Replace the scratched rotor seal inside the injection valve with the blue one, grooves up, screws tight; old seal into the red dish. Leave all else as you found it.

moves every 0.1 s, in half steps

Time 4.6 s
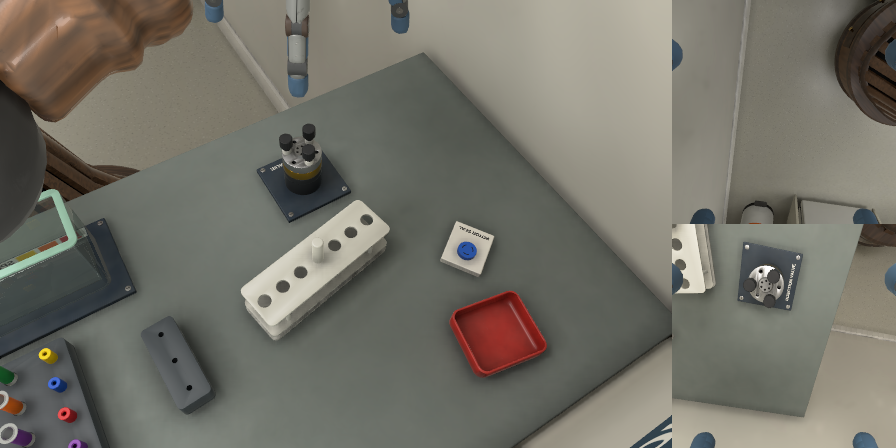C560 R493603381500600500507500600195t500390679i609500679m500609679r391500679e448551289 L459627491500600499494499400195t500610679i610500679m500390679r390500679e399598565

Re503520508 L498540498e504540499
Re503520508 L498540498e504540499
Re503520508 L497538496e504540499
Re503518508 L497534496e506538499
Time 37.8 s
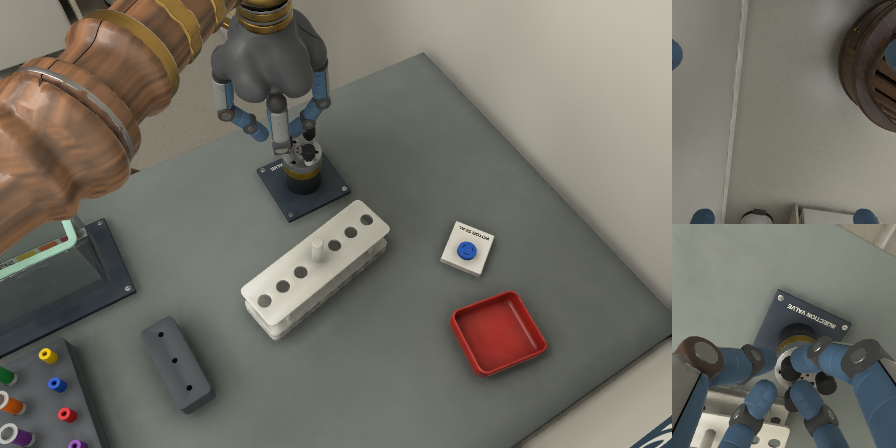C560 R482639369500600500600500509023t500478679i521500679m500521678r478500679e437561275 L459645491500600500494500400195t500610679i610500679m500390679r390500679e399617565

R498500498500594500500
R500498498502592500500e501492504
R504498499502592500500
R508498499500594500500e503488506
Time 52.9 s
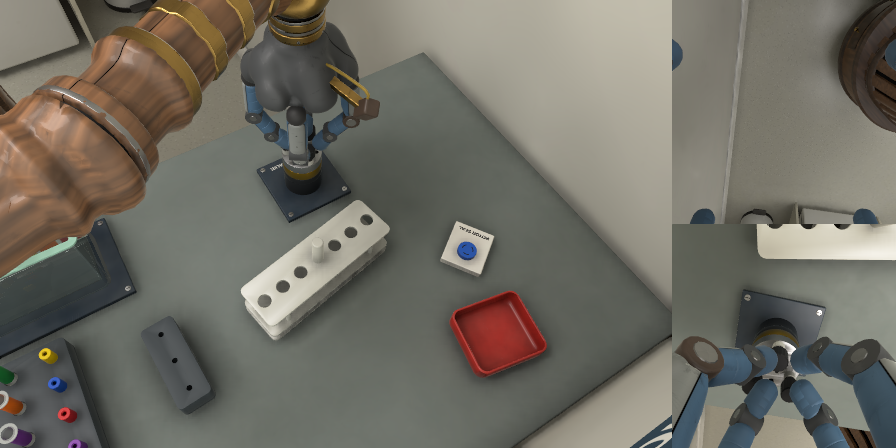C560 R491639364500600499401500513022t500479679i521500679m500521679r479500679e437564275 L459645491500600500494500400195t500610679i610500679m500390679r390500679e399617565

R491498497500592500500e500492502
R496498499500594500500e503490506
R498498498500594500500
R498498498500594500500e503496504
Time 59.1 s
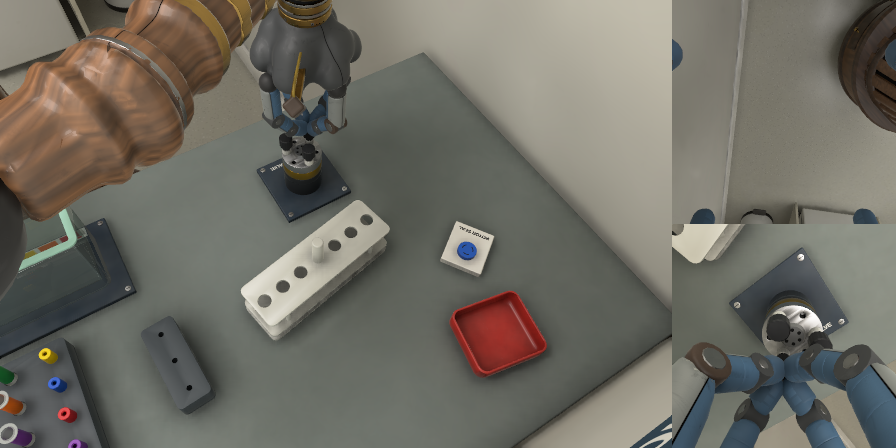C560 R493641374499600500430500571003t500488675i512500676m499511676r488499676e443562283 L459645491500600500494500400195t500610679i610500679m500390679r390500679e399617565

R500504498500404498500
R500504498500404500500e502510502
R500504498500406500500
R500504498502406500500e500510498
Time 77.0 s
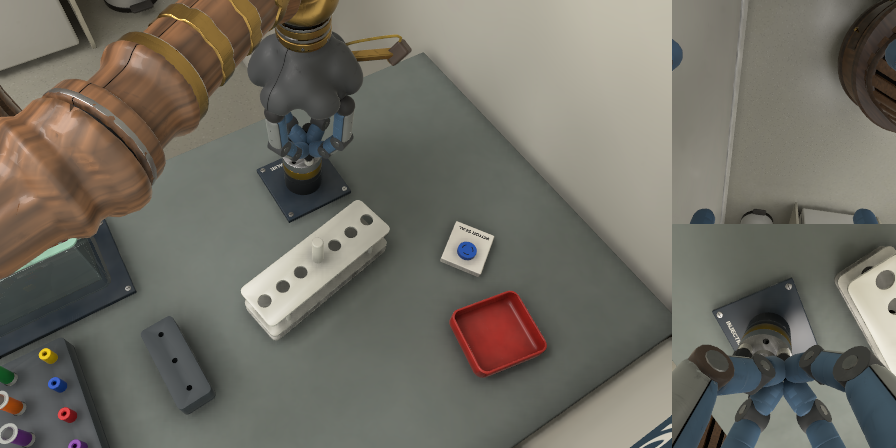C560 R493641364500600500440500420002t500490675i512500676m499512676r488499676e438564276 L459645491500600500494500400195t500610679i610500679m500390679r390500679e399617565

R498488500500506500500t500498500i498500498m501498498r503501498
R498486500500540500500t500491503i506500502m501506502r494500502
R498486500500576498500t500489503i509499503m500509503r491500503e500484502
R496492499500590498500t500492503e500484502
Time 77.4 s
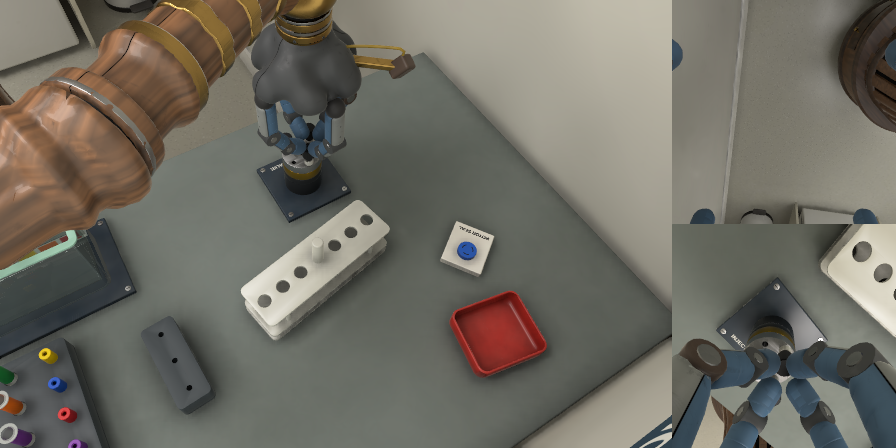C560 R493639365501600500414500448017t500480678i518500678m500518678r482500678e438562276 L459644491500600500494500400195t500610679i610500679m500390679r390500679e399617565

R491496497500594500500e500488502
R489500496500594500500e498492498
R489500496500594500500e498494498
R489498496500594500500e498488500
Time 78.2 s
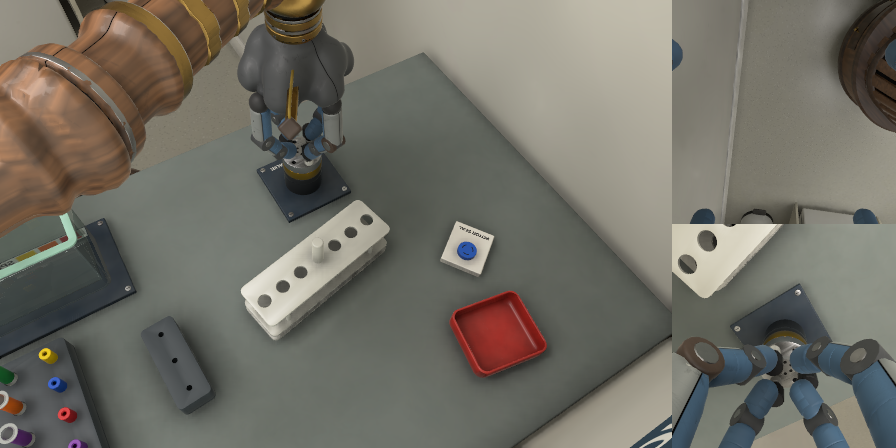C560 R490639364500600499437501578022t500479679i521500679m500521679r479500679e437557276 L459645491500600500494500400195t500610679i610500679m500390679r390500679e399617565

R500500498500594500500
R498500498500594500500e501486504
R498500498502594500500
R498498498500594500500e501484506
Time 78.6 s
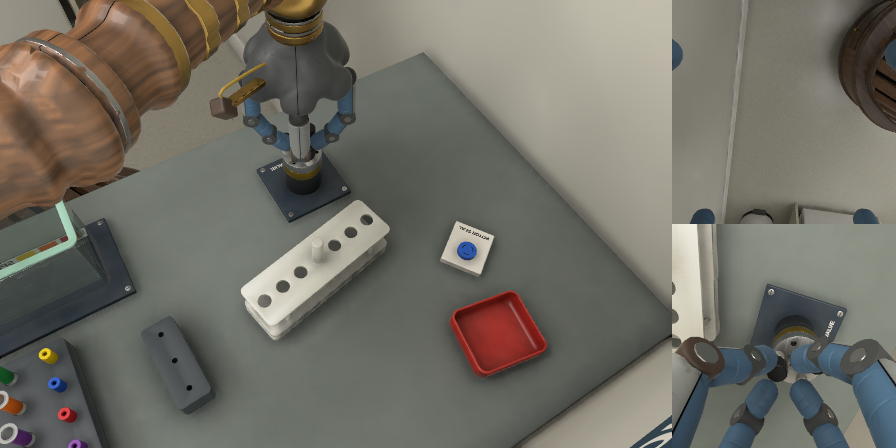C560 R490639364500600500504500600022t500479679i521500679m500521679r479500679e436554276 L459645491500600500494500400195t500610679i610500679m500390679r390500679e399617565

R498498498500594500500
R498498498500594500500e501484506
R498500500500592500500
R499498506500592500500e504484509
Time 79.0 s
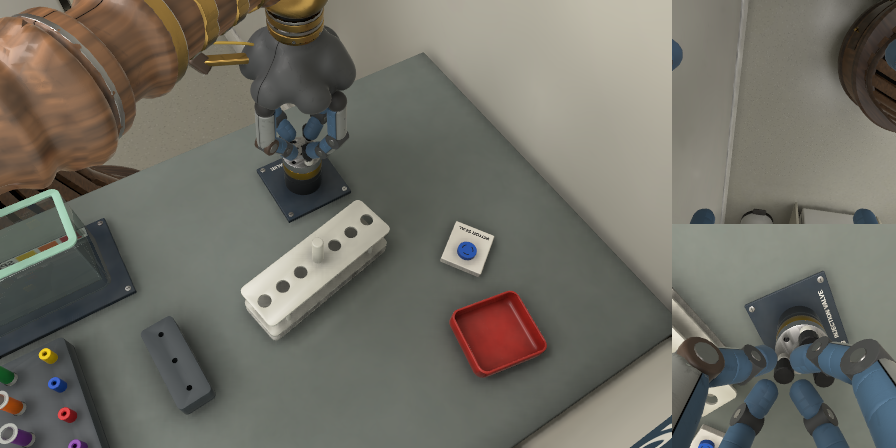C560 R490639364499600500569501573022t500479679i521500679m500521679r479500679e436550277 L459645491500600500494500400195t500610679i610500679m500390679r390500679e399617565

R498498511502594500500
R497498515500592500500e507478517
R497498519500590500500e510478521
R498498521500590498500e512482524
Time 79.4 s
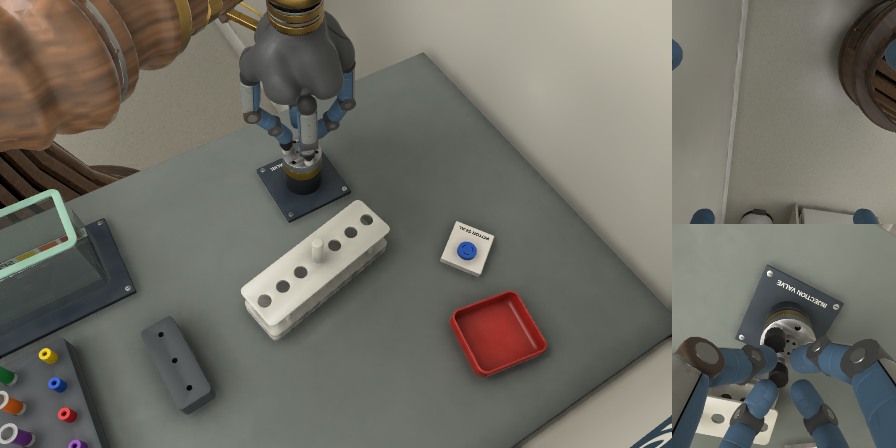C560 R490639368500600500599500511022t500479679i521500679m500521679r479500679e437544281 L459645491500600500494500400195t500610679i610500679m500390679r390500679e399617565

R498500521502590500500e510484521
R497498519502590500500e510482523
R501498516500592500500e510482523
R504498513500592500500e511482525
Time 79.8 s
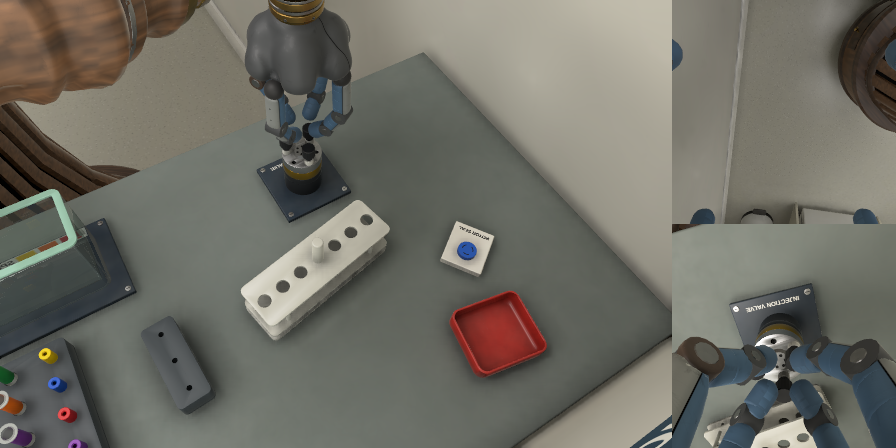C560 R491639373500600500583500445022t500479679i521500679m500521679r479500679e439540286 L459645491500600500494500400195t500610679i610500679m500390679r390500679e399617565

R508498509500594500500e508482523
R507498503502596498500e503480518
R506498501502596498500
R502500500502596500500e501478518
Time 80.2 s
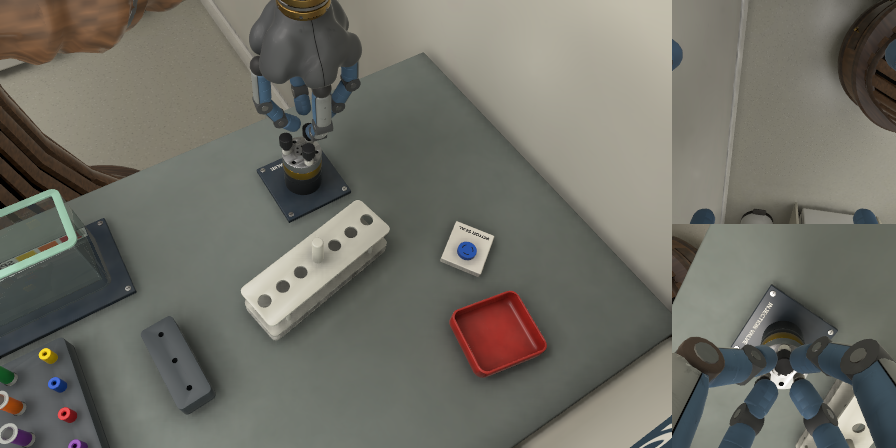C560 R493639374500600500525500403022t500479679i521500679m500521679r479500679e440535289 L459645491500600500494500400195t500610679i610500679m500390679r390500679e399617565

R500502498500598500500
R498506498500576500500
R498514498500536500500e508514501
R498516498e509524496
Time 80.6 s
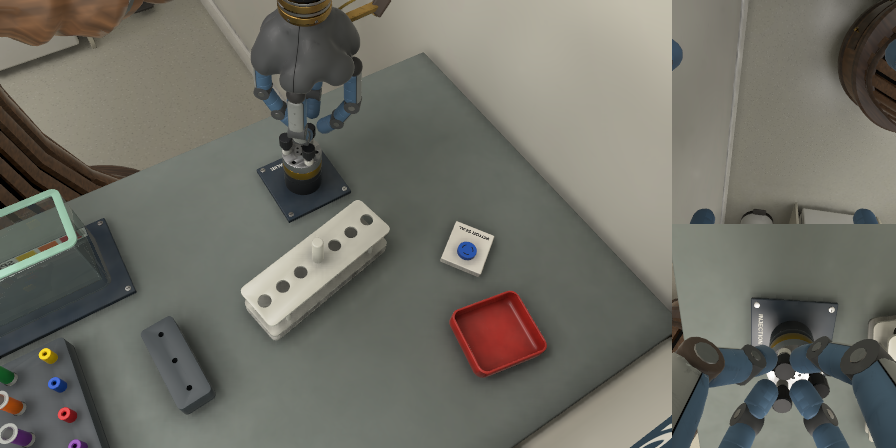C560 R493641374500600500481500402022t500479679i521500679m500521679r479500679e440532292 L459645491500600500494500400195t500610679i610500679m500390679r390500679e399617565

hold
hold
Rm501502501
Rm501503501
Rt500505500i495500500m501497501r505500500
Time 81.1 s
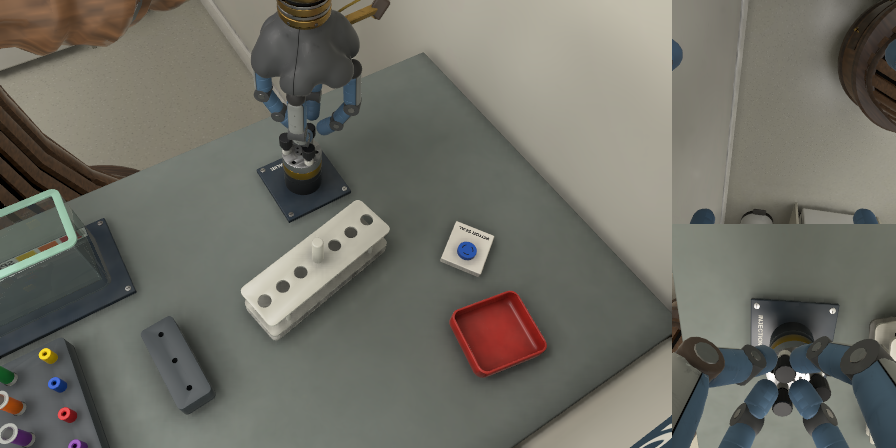C560 R493642374500600500481500402021t500479679i521500679m500520678r479500679e440533291 L459645491500600500494500400195t500610679i610500679m500390679r390500679e399617565

hold
Rt500505500m500496501
Rt500502499i497500498m500497498r503500498
R498500498500478500500t500505496i491500494m500491494r509500494
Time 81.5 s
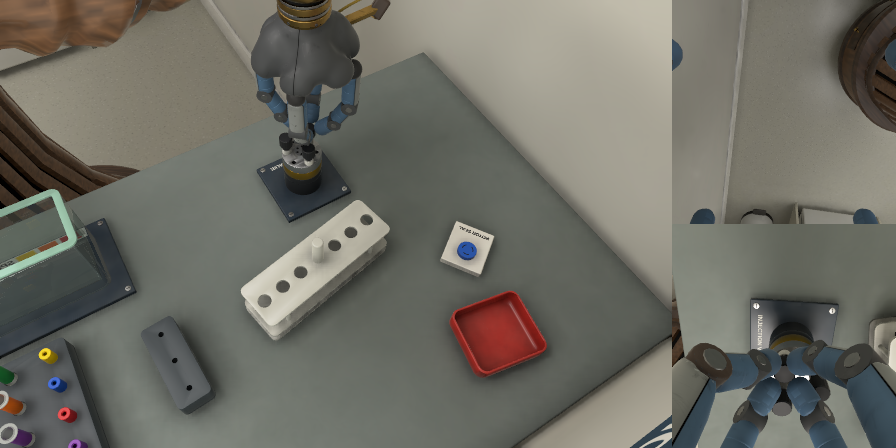C560 R493642374500600500483500401014t500483679i517500679m500518679r483500679e440533291 L459645491500600500494500400195t500610679i610500679m500390679r390500679e399617565

R498500498500438500500t500508494i487501492m500487492r513500492
R500500498502412500500t500506496i490500494m501490494r510500494e506532487
R498500498502404500500t500501500i497499499m501496498r503501499
R498504498500404500500t500499501i498500499r502501499e506530491
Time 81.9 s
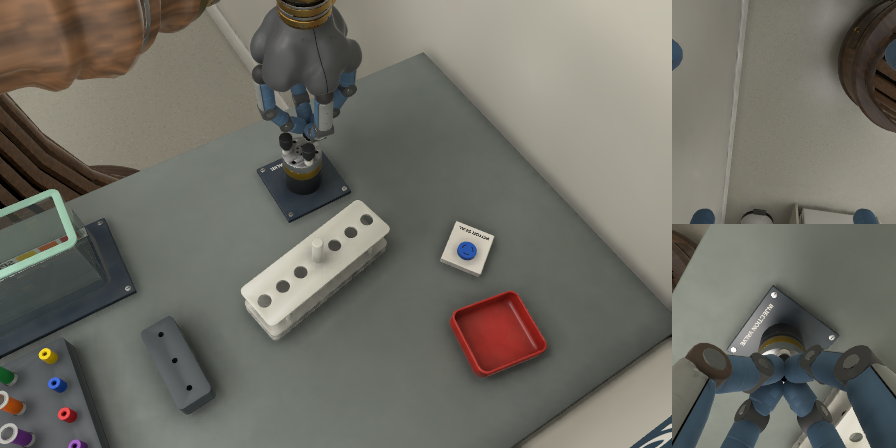C560 R493641374500600501546500411005t500487676i512500676m499513676r487499676e441539288 L459645491500600500494500400195t500610679i610500679m500390679r390500679e399617565

R498504498500406500500t500501500i497500498m501497498r504501498
R498504498500406500500i496500498m501496498r505501498e504530491
R500504498500406500500t500502499i495499497m501495497r506501497
R500504498500406500500t500503498i493499496m501494496r507501496e505526495
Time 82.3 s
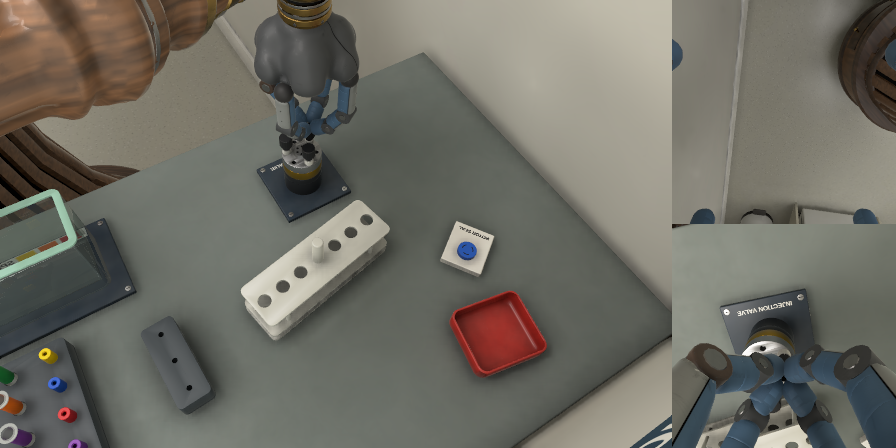C560 R493641374500600500593500464005t500488676i512500675m499513675r487499676e441544286 L459645491500600499494499400195t500610679i610500679m500390679r390500679e399617565

R498504498500406500500t500504498i492500496m501493496r508501496
R498504498500406500500t500504497i491500495m501492495r509501495e506524497
R498504498500406500500t500505497i490500494m501491495r510501494
R498504498500406500500i489500493m501490494r511501493e506524497
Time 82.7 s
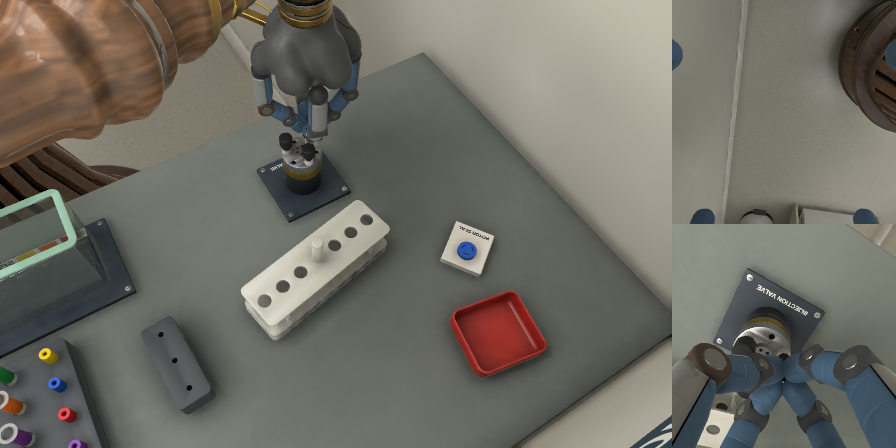C560 R493641374500600500594500534004t500488675i512500675m499512675r487499676e442548285 L459645491500600500494500400195t500610679i610500679m500390679r390500679e399617565

R498504498500404500500t500505497
R498504498500404500500e506524501
R498504498500406500500
R498504498500406500500e504520499
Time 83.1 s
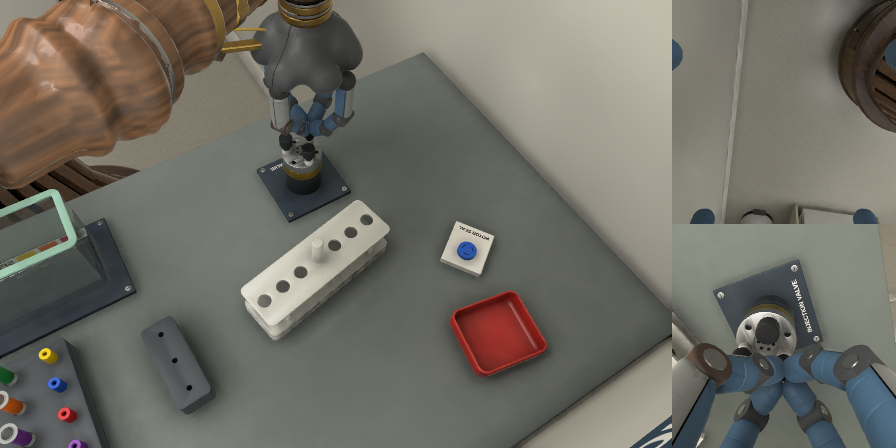C560 R493641374500600500548500588004t500488675i512500675m499512675r487498676e442553284 L459645491500600499494499400195t500610679i610500679m500390679r390500679e399617565

R498504498500406500500
R498504498500406500500e504518499
R498504498500406500500
R500504498500406500500e504516501
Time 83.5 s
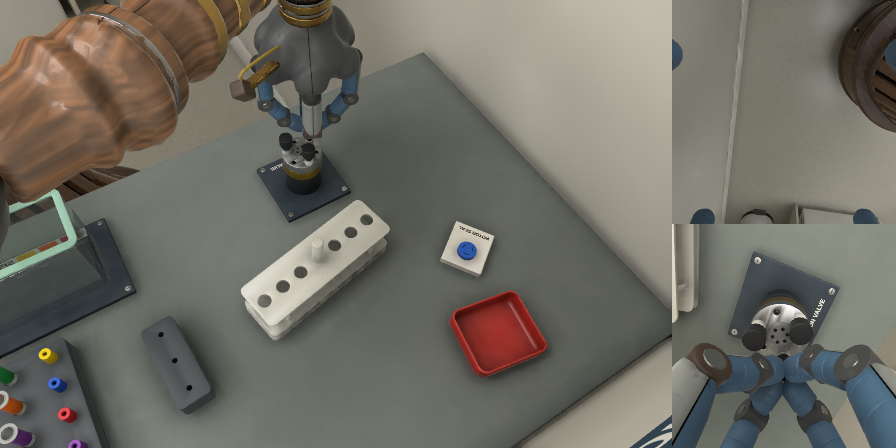C560 R493641374500600500479500598004t500488675i512500675m500512675r488499676e443556284 L459645491500600500494500400195t500610679i610500679m500390679r390500679e399617565

R500504498500406500500
R500504498500406500500e502516498
R500504498500406500500
R500504498500406500500e502512500
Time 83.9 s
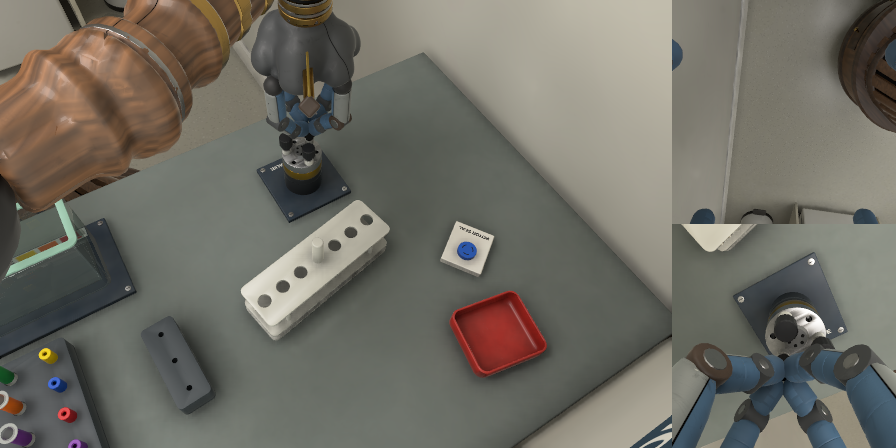C560 R493641374499600499420500560003t500489675i512500675m500512675r488499675e443559283 L459645491500600500494500400195t500610679i610500679m500390679r390500679e399617565

R500504498502406500500
R498504498502406498500m500490494e502518500
R498504498500406498500
R500504498500406500500e502514500
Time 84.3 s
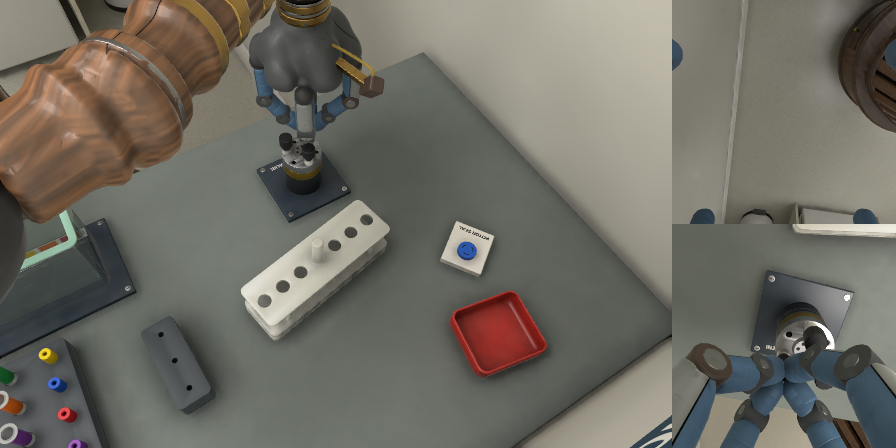C560 R493641374500600499400500493003t500489675i512500675m500512675r488499675e443561283 L459645491500600500494500400195t500610679i610500679m500390679r390500679e399617565

R500504498500406500500
R500504498502406500500e502512502
R500504498502404500500
R498504500500414500500e502508502
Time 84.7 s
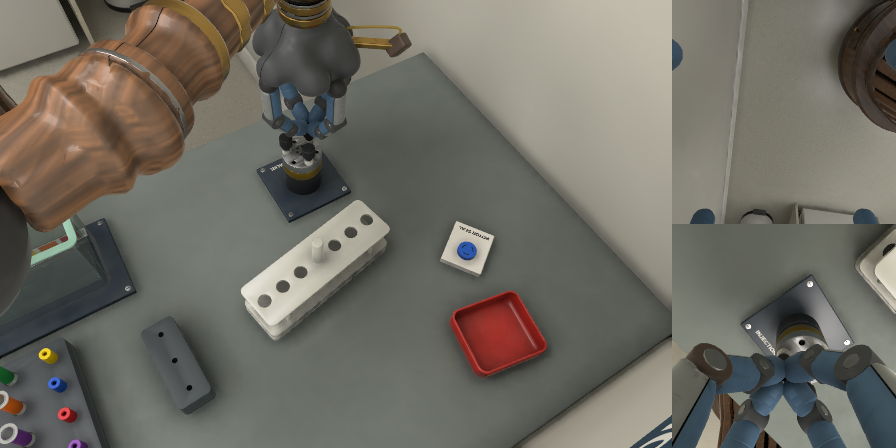C560 R493641374500600500429500429003t500489675i512500675m499512675r487499675e443563282 L459645491500600500494500400195t500610679i610500679m500390679r390500679e399617565

R498504500500450500500i489500494
hold
hold
hold
R498496498t500503498i491500495m501492495r509501495
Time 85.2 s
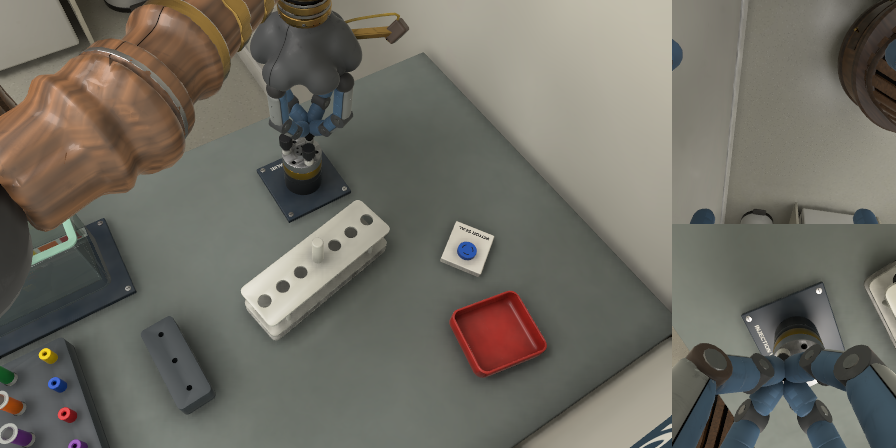C560 R493641374500600500440500420003t500489675i512500675m500512675r488499675e443563282 L459645491500600500494500400195t500610679i610500679m500390679r390500679e399617565

R498488500500506500500t500497501i499500499m501499499r502501499
R498486500500538498500t500492503i507500502m500507502r494501502
R498486498500574498500t500490503i509500503m500509503r491500503e501484504
R493492495500590500500t500493503e498488498
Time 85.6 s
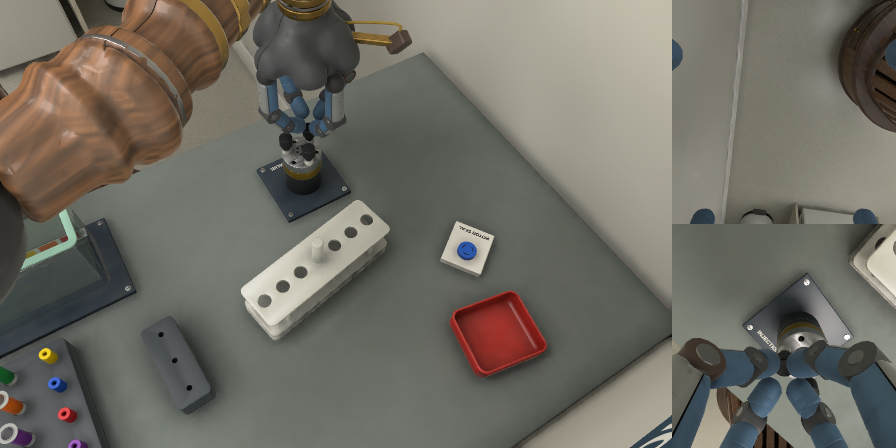C560 R493639374501600499415500448018t500480678i518500677m500518677r482500678e443561283 L459645491500600500494500400195t500610679i610500679m500390679r390500679e399617565

R487496494502592500500e495490495
R481498493502592500500m500502501e492492491
R476498488500590500500e493490493
R473498487500590500500e490486492
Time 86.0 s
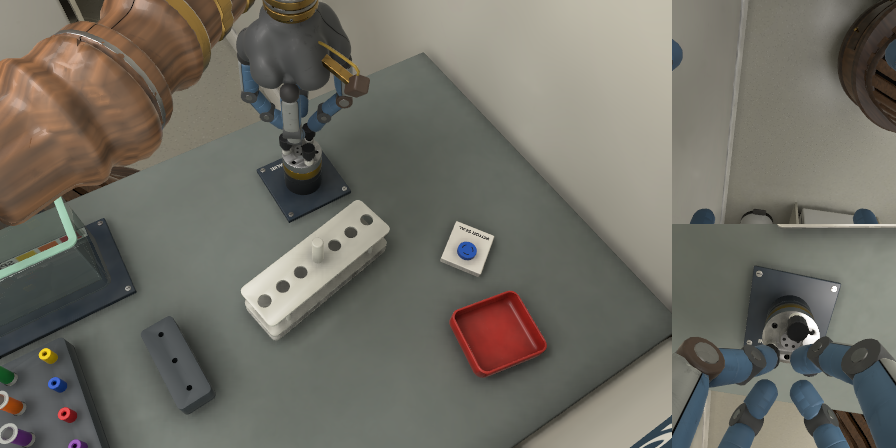C560 R489639372500600500401501515023t500478679i521500678m500521678r479500679e441558280 L459645491500600500494500400195t500610679i610500679m500390679r390500679e399617565

R471498485500590500500e488484488
R473500487500592500500e490488492
R477500488500594500500e490488492
R484498489500594502500e490484492
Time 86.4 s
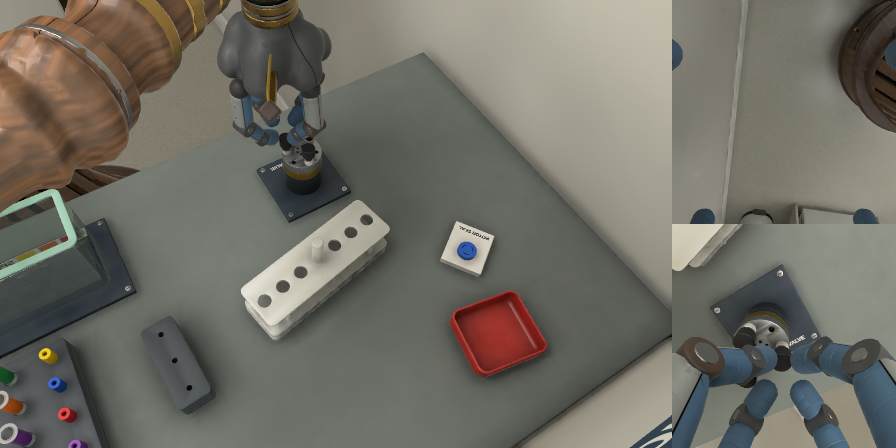C560 R484639370500600499435501576023t500478679i521500678m500521678r479500679e438554278 L459645491500600499494499400195t500610679i610500679m500390679r390500679e399617565

R486498490500594502500e493484495
R491500494500594500500e495488497
R495500497500594500500e498488500
R498498498500592500500
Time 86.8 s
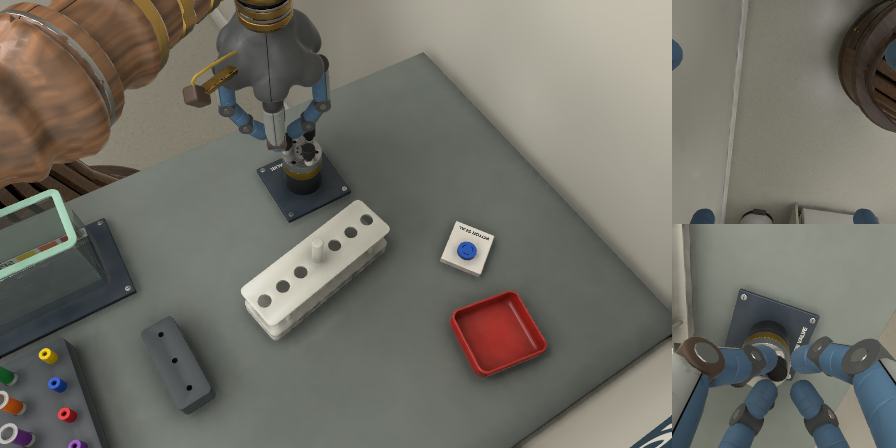C560 R482639369500600499501501600023t500478679i521500678m500521678r479500679e436551277 L459645491500600500494500400195t500610679i610500679m500390679r390500679e399617565

R498498498500592500500e501484508
R498498498500594500500
R498498498502594500500e499482506
R498500498502594500500
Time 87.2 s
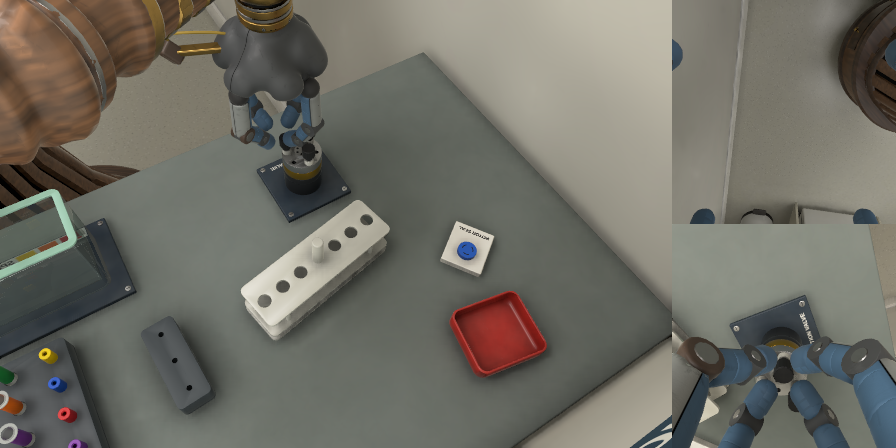C560 R482639369500600500566500575023t500478679i521500678m500521678r479500679e436546278 L459645491500600500494500400195t500610679i610500679m500390679r390500679e399617565

R498498498500594500500e499480506
R498498498500594500500
R498498498500592500500e499480508
R498500498500592500500
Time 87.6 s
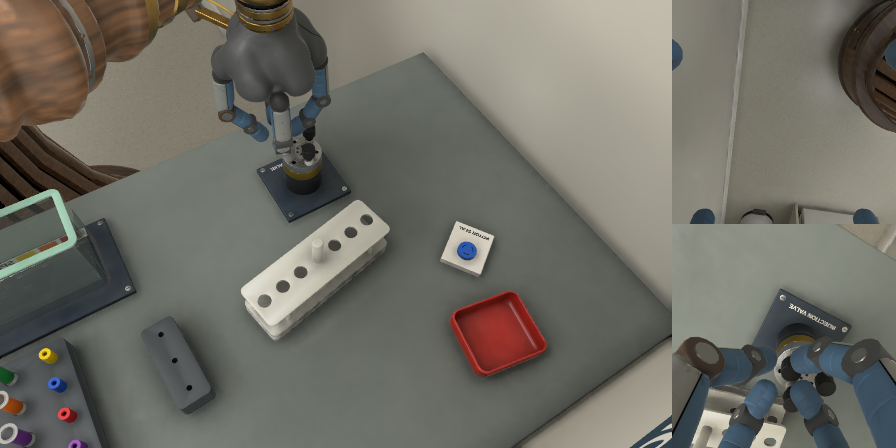C560 R482639369500600500599501513023t500478679i521500678m500521678r479500679e435542279 L459645491500600500494500400195t500610679i610500679m500390679r390500679e399617565

R498498498502594500500e497478509
R498498498502594500500
R502498498500594500500e500476512
R504500499500596500500
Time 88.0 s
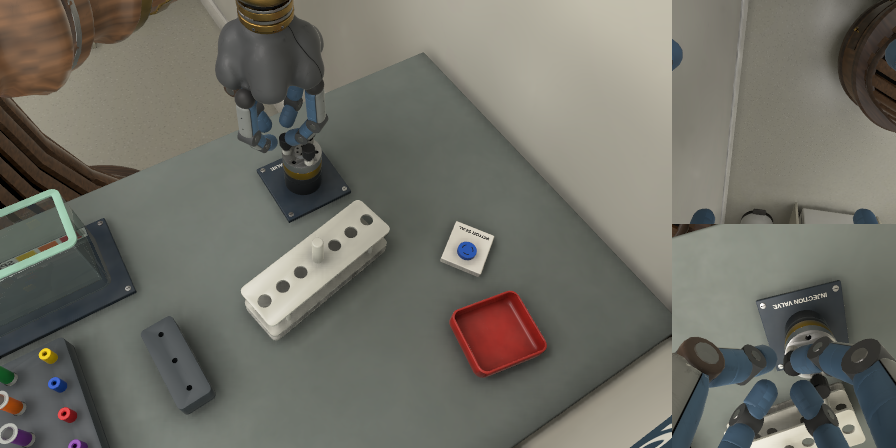C560 R483639369499600500583501444023t500479679i521500678m500521678r479500679e435536282 L459644491500600500494500400195t500610679i610500679m500390679r390500679e399617565

R506498501500598498500e501474518
R508498499500598500500
R508498499500598500500e502474520
R502500500500598500500e500468520
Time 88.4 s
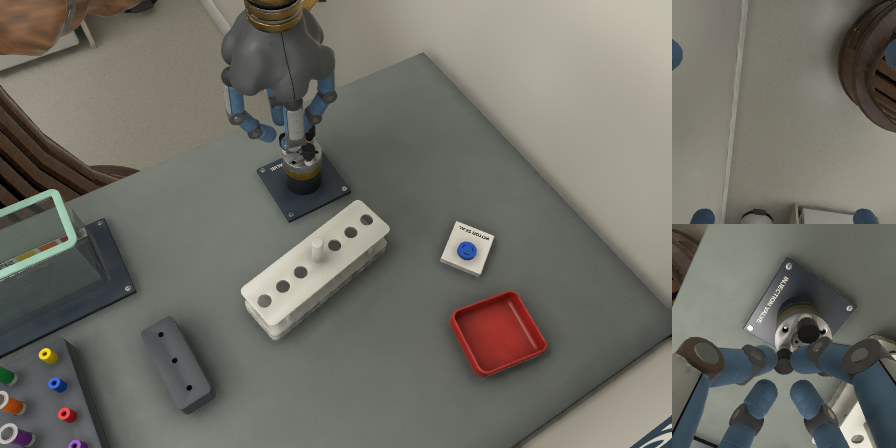C560 R485639369500600500522500403023t500479679i521500678m500521678r479500679e435530286 L459645491500600500494500400195t500610679i610500679m500390679r390500679e399617565

R498502500500596498500
R498508498500570498500
R498516498502532500500e508516499
R498516498e509526492
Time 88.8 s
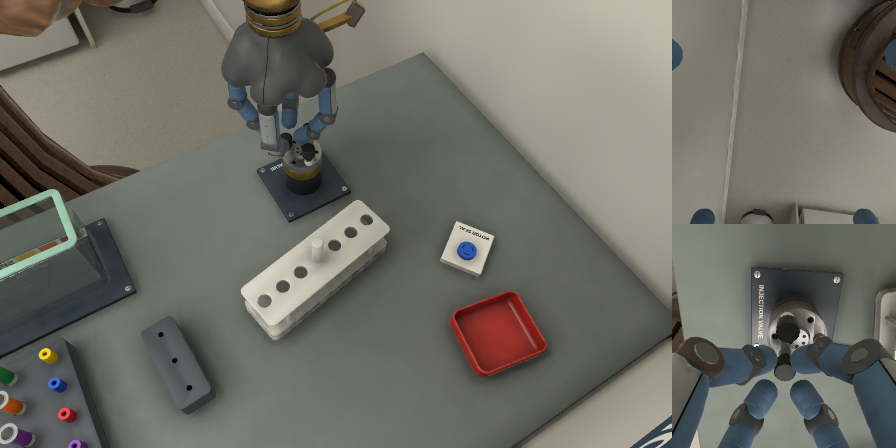C560 R485641369500600500480500402023t500479679i521500678m500521678r479500679e435527288 L459645491500600499494499400195t500610679i610500679m500390679r390500679e399617565

Re506514497
hold
hold
Rt500504500i498500501m500497501r503500501
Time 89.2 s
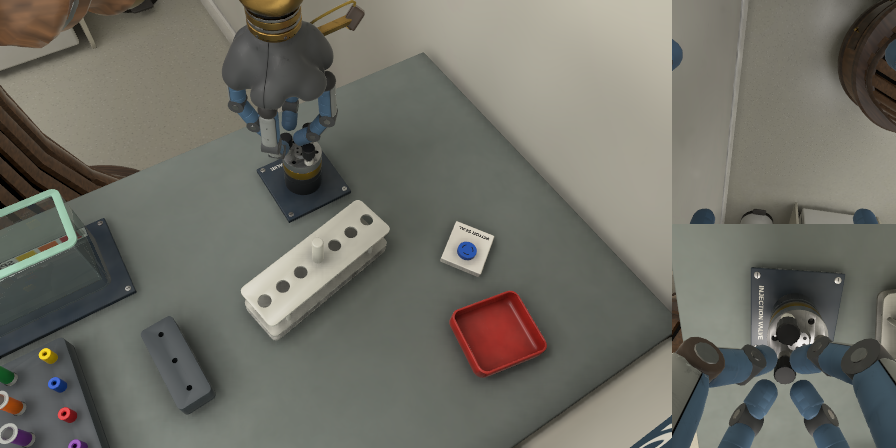C560 R485642369500600501481501402023t500479679i521500678m500521679r479500679e435528287 L459645491500600500494500400195t500610679i610500679m500390679r390500679e399617565

Rt500506499i496500500m500496500r504500500e505518495
Rt500505500m500495500r505500500e506526491
Rt500502499i497500498m500496498r504500498
Rt500505497i492500495m500491495r509500495
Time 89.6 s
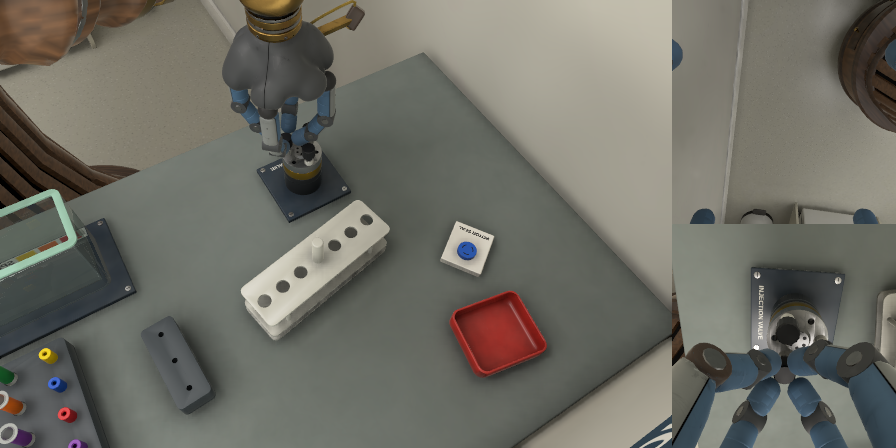C560 R485642369500600501481501402015t500483679i518500678m500518679r482500679e435531286 L459645491500600500494500400195t500610679i610500679m500390679r390500679e399617565

Rt500510494i486500492m500485491r514500491
R498498498500492498500t500511494i485500492m500484491r516501491e505516495
R498498498500464498500m500484491e508536486
R497498496500436500500t500510494
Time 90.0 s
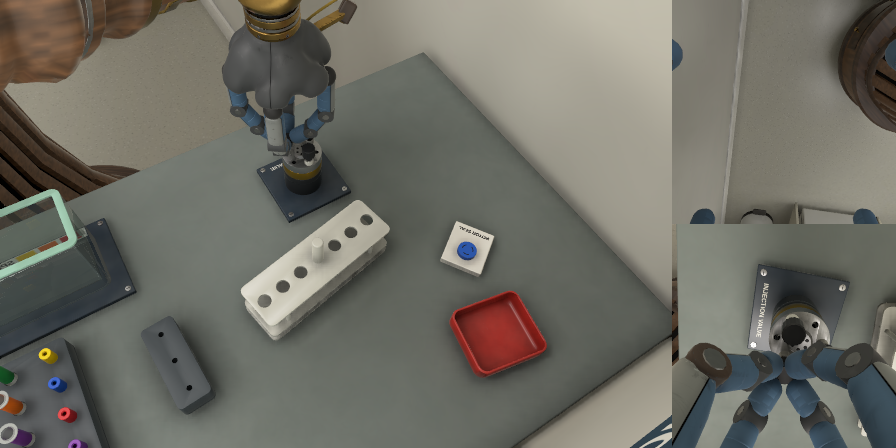C560 R485642369501600500500500400012t500485678i515500677m499517678r484499677e436534284 L459645491500600500494500400195t500610679i610500679m500390679r390500679e399617565

R497498496500422500500t500506496i492500496m501489494r509501495e507532493
R500500498500414500500t500502498i498501499m501495497r503501498
R500504498500408500500i498500499r502501499e507530495
R500504498500406500500t500501500i497500499m501497499
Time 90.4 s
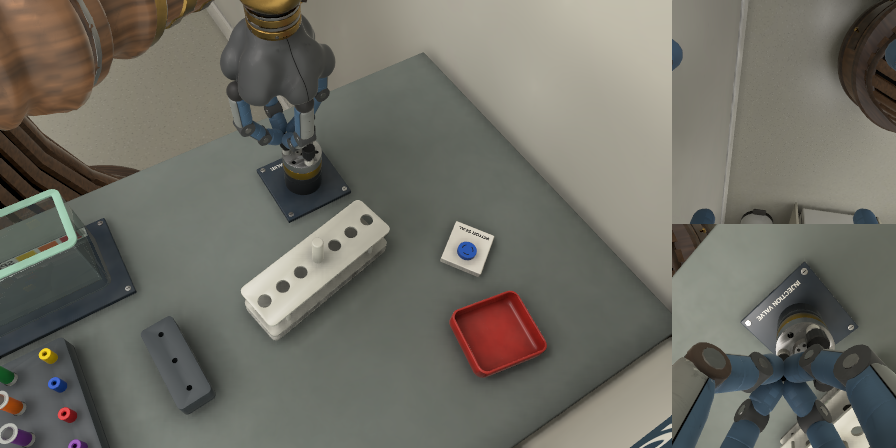C560 R485641369500600500562500421005t500487676i512500675m499512675r487499676e436540281 L459645491500600499494499400195t500610679i610500679m500390679r390500679e399617565

R498504498500406500500i496500498m501496498r504501498e507528495
R498504498500406500500t500503499i495500497m501495497r505501497
R498504498500406500500t500504498i494500496m501494496r507501496e508528499
R498504498500406500500i493500496m501493496r508501496
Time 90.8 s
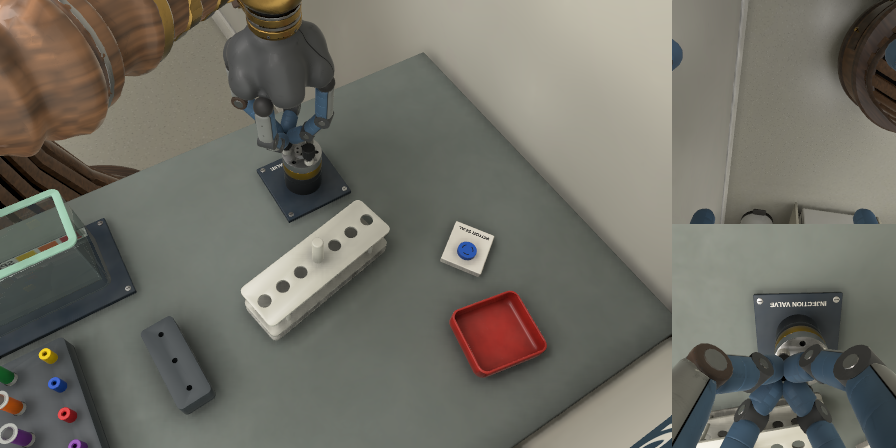C560 R485641369500600500598500481005t500488676i512500675m499512675r487499676e437545280 L459645491500600500494499400195t500610679i610500679m500390679r390500679e399617565

R498504498500406500500t500505497i492500495m501492495r509501495e506524499
R498504498500406500500i491500495m501491495r510501495
R498504500500406500500t500506497i490500494m501490494r511501494e506522499
R498504498500406500500
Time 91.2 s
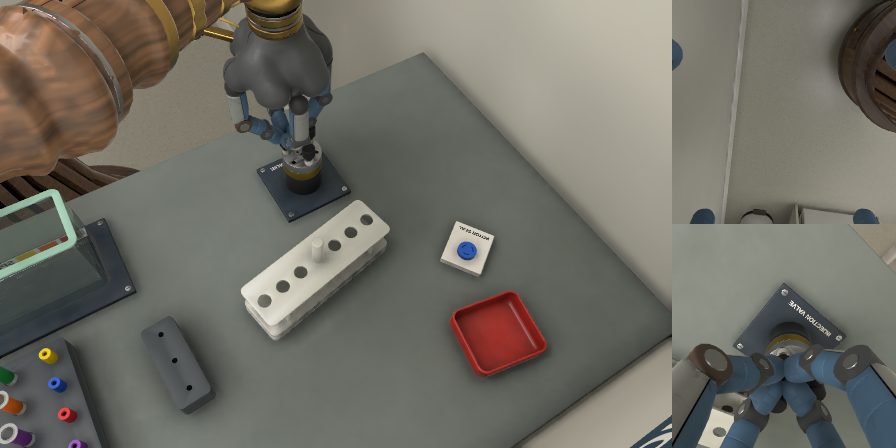C560 R485641369500600500586500550004t500488676i512500675m499512675r488498676e437549278 L459645491500600500494500400195t500610679i610500679m500390679r390500679e399617565

R498504498500406500500i489500494e506520501
R498504498500406500500m501489494
R498504498500406500500t500506496e506520501
R498506498500406500500
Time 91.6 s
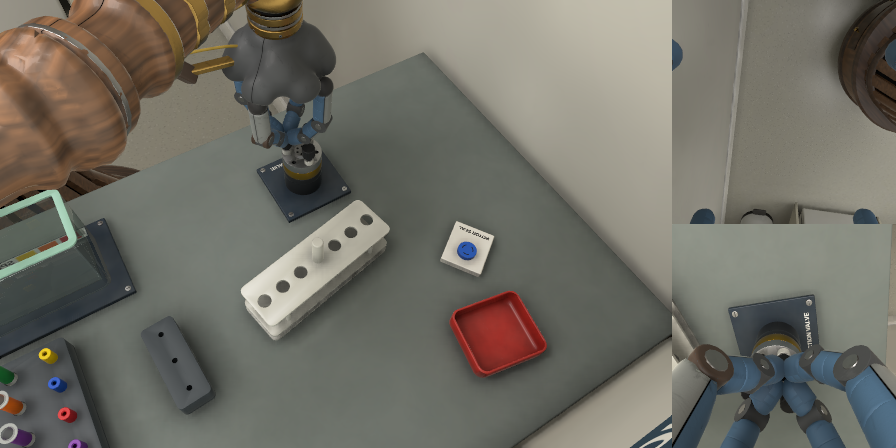C560 R485641369499600500532500595003t500489676i512500676m499512676r488499676e437553278 L459645491500600500494500400195t500610679i610500679m500390679r390500679e399617565

R498506498500406500500e504518499
R498506498500406500500
R498506498500406500500e504516501
R498506498500406500500
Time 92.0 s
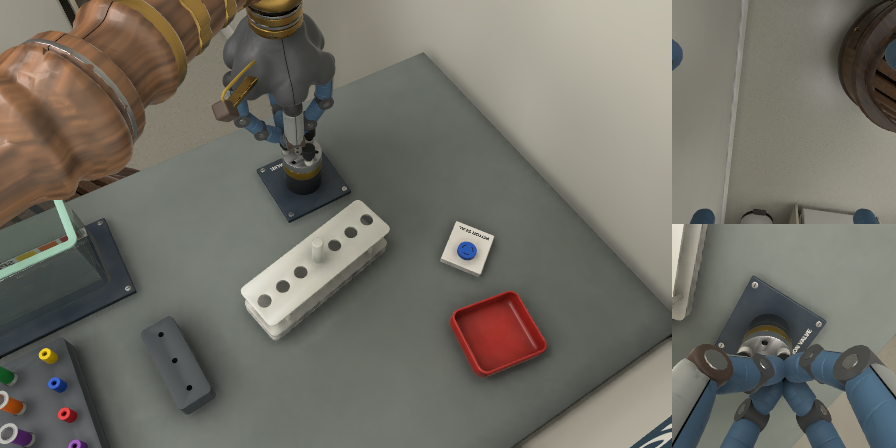C560 R485641369499600500462500592003t500489675i512500676m499512676r488498676e438556277 L459645491500600500494500400195t500610679i610500679m500390679r390500679e399617565

R498506498500406498500e505514503
R498506498500406498500
R500506498500406500500e504518501
R500506498500406500500
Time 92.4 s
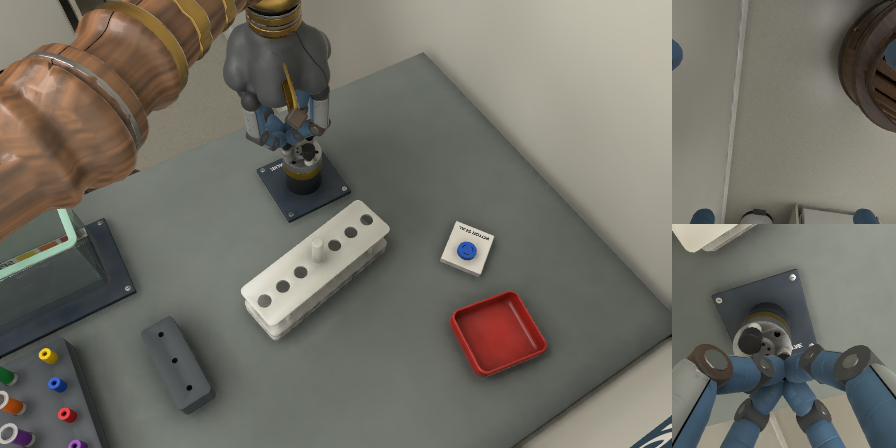C560 R485641369500600500410500544003t500489675i512500676m499512676r488499676e438559277 L459645491500600500494500400195t500610679i610500679m500390679r390500679e399617565

R500506498500406500500e502512500
R500506498500406500500
R500506498500406500500e502512500
R500506498500406498500
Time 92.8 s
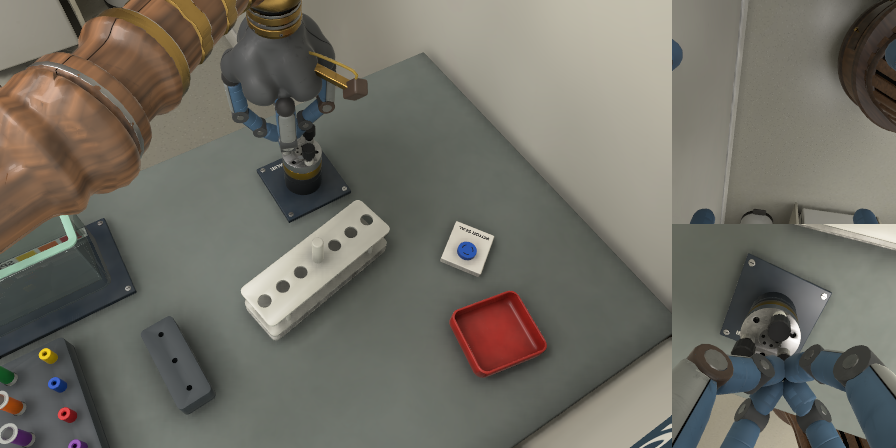C560 R485641369500600500403500475003t500489675i512500676m499512676r488499676e438561276 L459645491500600500494500400195t500610679i610500679m500390679r390500679e399617565

R498506498500406498500e502514500
R500506498500406500500
R500506500500416500500e502514500
R500506500502450500500
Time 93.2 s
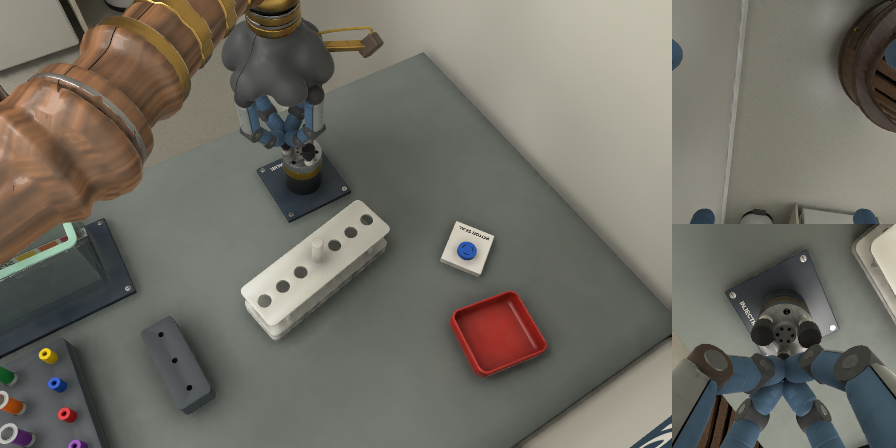C560 R485641369500600500438500422003t500489675i512500676m499512676r488499676e438563276 L459645491500600500494500400195t500610679i610500679m500390679r390500679e399617565

hold
R498506500500498500500
hold
R498504500t500505497i490500494m501490494
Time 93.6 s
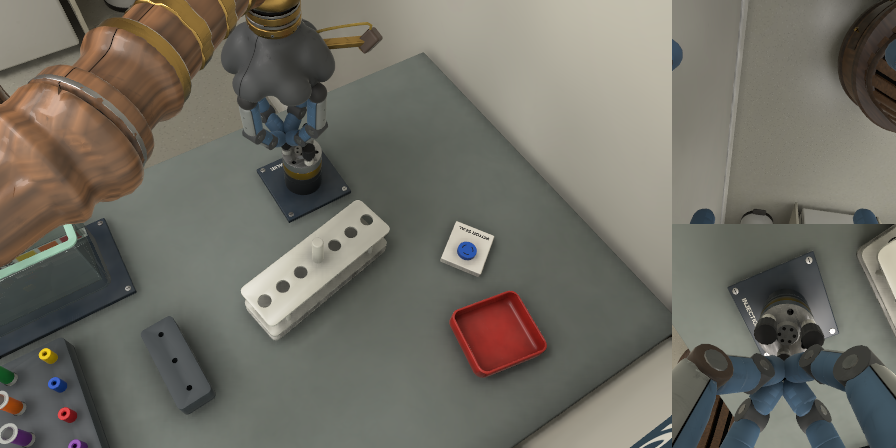C560 R485641369500600500440500420003t500489675i512500676m499512676r488499676e438564276 L459645491500600500494500400195t500610679i610500679m500390679r390500679e399617565

R498496500t500501499i495500497m501495497r505501497
R498488500500510500500t500494502i503500501m501504501r497501501
R498486500500544498500t500490503i509500503m501509503r491501503e500486502
R498486498500578498500m501509503e501482504
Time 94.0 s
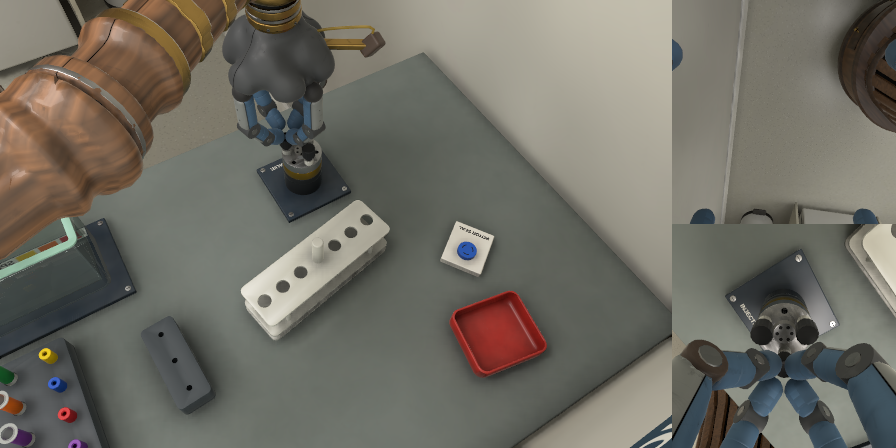C560 R485639369501600499424500435015t500482678i517500677m500517677r483500677e438562276 L459645491500600500494500400195t500610679i610500679m500390679r390500679e399617565

R495492497500592500500e500488502
R491498497502594500500m500503501e498488500
R489500498502594500500e498488500
R487500498500594500500e498490498
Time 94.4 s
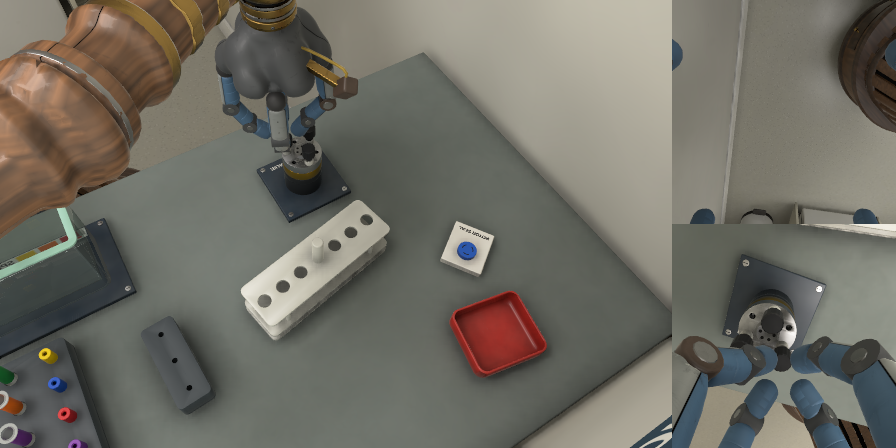C560 R483638369500600500400500501022t500479678i521500679m500521679r479500679e437558276 L459645491500600500494500400195t500610679i610500679m500390679r390500679e399617565

R489498496500594500500e498488500
R491498497500594500500e501490504
R496498499500594500500e501486504
R498500498500592500500
